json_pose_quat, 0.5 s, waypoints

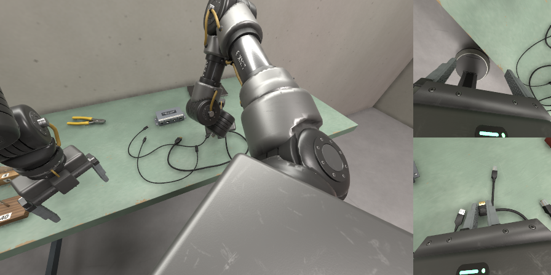R 358 -558 877, 31 -60 -73, -77 -61 17, 19. L 455 -56 992, 0 0 -100, 0 -100 0, 110. Camera 97 -67 1384, 39 -58 -71, -83 -56 0
{"right": {"position": [0.358, -0.558, 0.877], "rotation": [0.228, 0.851, -0.378, 0.284], "gripper": 0.019}, "left": {"position": [0.455, -0.056, 0.992], "rotation": [0.000, -1.000, 0.000, 0.001], "gripper": 0.110}}

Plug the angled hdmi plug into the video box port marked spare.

{"right": {"position": [0.489, -0.513, 0.888], "rotation": [0.122, 0.891, -0.284, 0.333], "gripper": 0.000}, "left": {"position": [0.454, -0.056, 0.992], "rotation": [0.000, -1.000, 0.000, 0.000]}}
